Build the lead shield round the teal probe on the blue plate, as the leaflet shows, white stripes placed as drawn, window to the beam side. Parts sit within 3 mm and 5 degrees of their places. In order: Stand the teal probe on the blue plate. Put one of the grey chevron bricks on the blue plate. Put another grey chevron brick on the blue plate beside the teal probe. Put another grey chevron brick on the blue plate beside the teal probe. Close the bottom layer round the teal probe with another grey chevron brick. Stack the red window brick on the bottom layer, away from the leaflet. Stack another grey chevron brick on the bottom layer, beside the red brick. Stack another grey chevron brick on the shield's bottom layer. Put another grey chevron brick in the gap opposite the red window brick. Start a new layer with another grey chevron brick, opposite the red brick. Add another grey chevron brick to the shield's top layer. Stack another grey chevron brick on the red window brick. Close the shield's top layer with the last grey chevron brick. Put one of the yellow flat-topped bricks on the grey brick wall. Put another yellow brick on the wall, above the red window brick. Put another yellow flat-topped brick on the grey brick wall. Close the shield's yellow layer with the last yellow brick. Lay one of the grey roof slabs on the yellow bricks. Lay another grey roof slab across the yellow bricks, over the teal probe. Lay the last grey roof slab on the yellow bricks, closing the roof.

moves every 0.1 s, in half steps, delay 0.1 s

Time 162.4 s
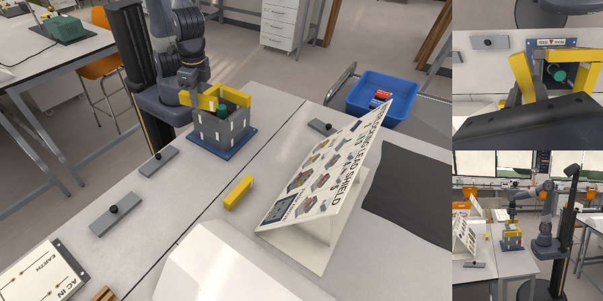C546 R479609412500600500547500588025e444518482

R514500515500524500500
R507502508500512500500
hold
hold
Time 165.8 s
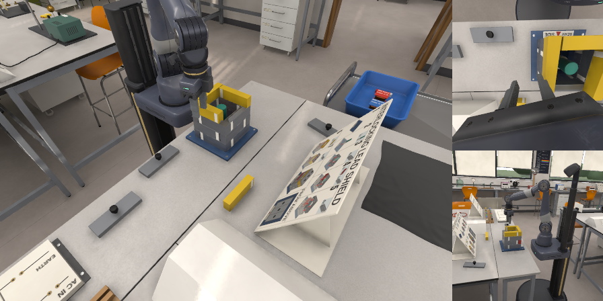C546 R479615396500600500527500596040e450519466

R512546404500436500500
R524554408498436499500
R535558414498436499500
R544560418500438500500
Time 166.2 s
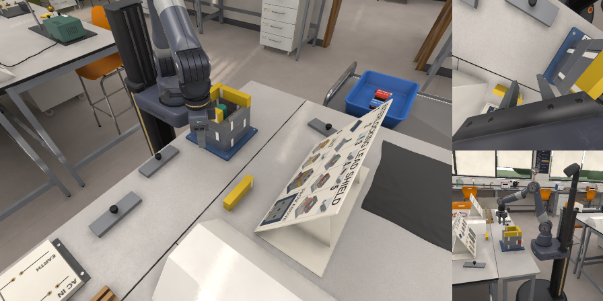C546 R483626376499600501479499598040e457527445

R558558423498438499500
R571552433498440499500
R577544445498444499500
R573538457498454499500
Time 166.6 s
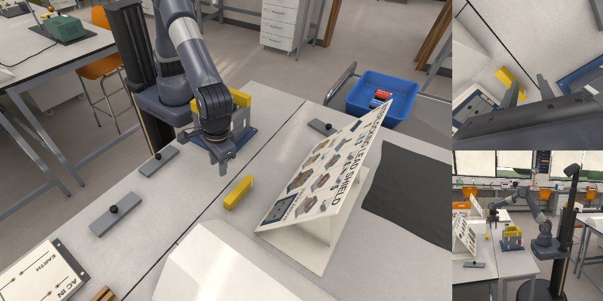C546 R497638360499600501438499579040e467540429

R561532469498462499500
R544526478498474499500
R527516488498484499500
R511508496
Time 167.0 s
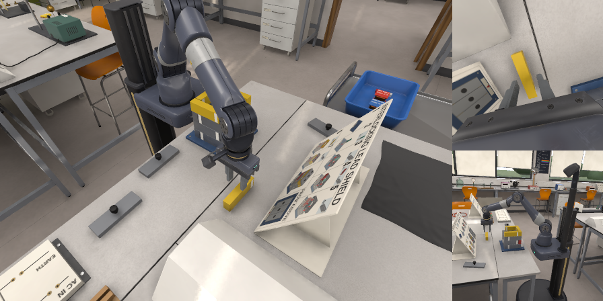C546 R507644355499600500424499564040e473547423

R502504501
R499500502
hold
hold
hold
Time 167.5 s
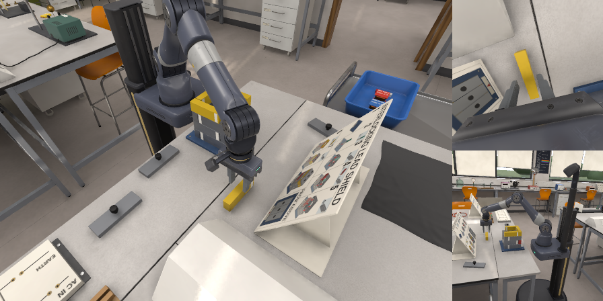C546 R508645354500600500422500563040e474549422

hold
hold
R499498504
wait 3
R498510503
R498526503
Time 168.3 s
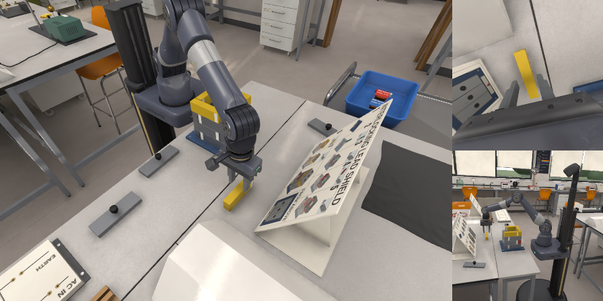C546 R508645355500600500422500563040e474548422

R499542504
R499550504
R498542503
R499526502
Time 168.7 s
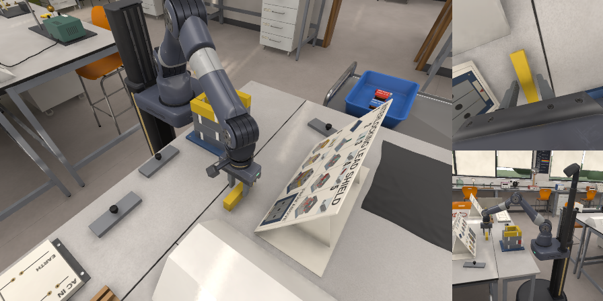C546 R508654355500600500422500563040e475552420

hold
R499502502
hold
hold
R499498502500500500460
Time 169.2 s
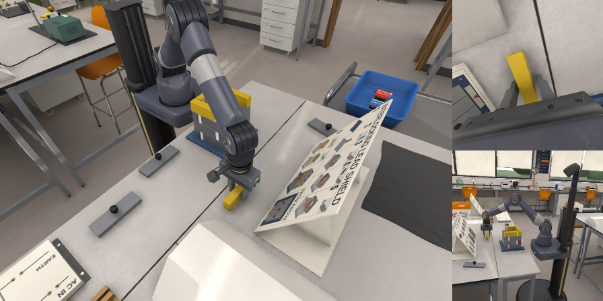C546 R508657355500600500422500563040e476553419

hold
hold
hold
hold
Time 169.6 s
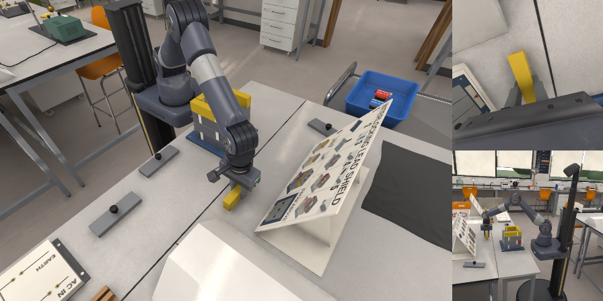C546 R508657355500600499422500563025e476553419

hold
R499496502
R499486502
R498470503
R498438506
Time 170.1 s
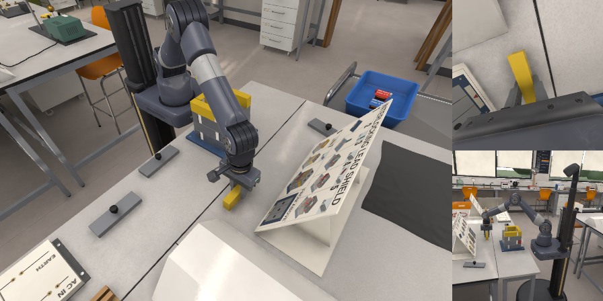C546 R508656355499600500422499563025e475552420

R499412514
R498396539
R496402565
R493414582500498500500
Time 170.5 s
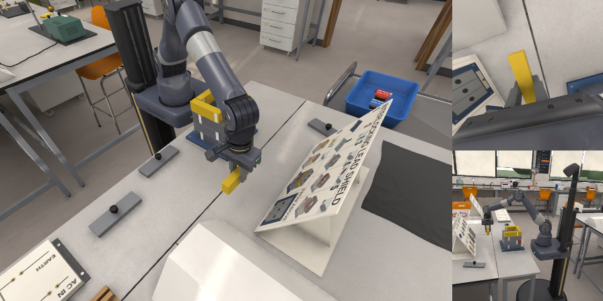C546 R508637363500600500422500563025e472540430

R493424590
R494424588
R493422585
R494418588500498500500
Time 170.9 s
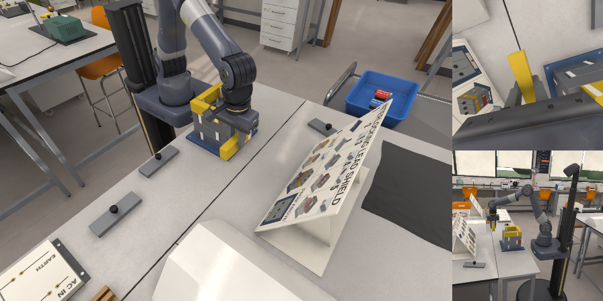C546 R507621383500600500422500562025e465528448

R494424588
R494438591
R493454592
R494476581
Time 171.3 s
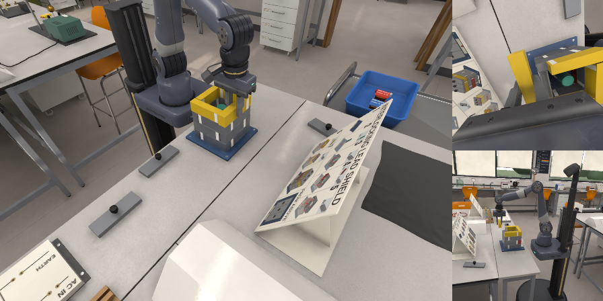C546 R506609402500600500421500562025e457521465

R495492564501498498500
R497502538
R498502519500500500500
R500498507
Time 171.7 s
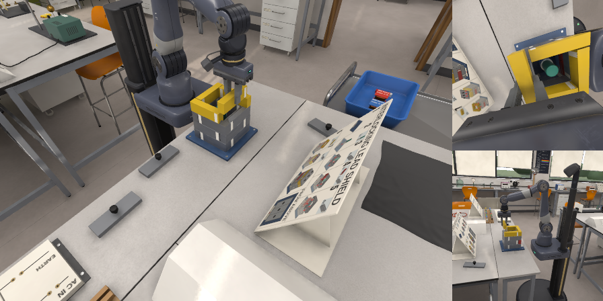C546 R505610412500600500421500561025e454519471

R499494502
hold
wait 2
R499496502
R499504502
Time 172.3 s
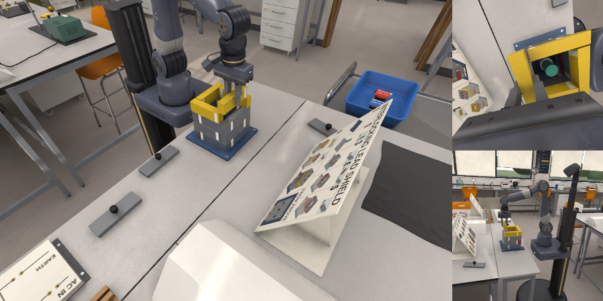C546 R506611412500600500421500561025e454519471

R500516503
R499526504
R498530506
R498528506
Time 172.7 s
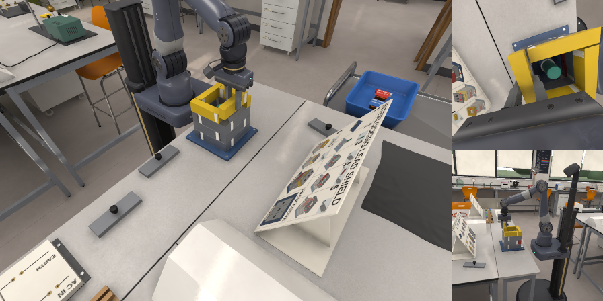C546 R506618413500600500421500561025e456520469

R498524506
R498516503
R498506503
R497498500
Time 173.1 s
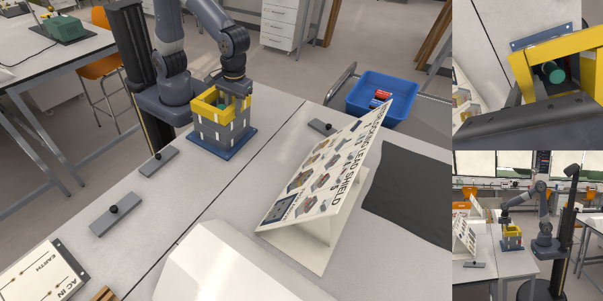C546 R506624414500600500421500561025e458520467

R497494500
hold
hold
R499502502500500500515
hold
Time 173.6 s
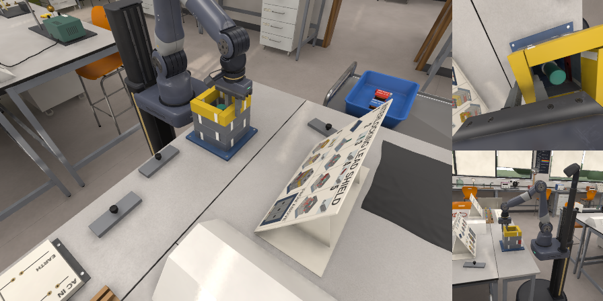C546 R506624414500600499421501561028e458520467

hold
hold
R497494500
R497482500
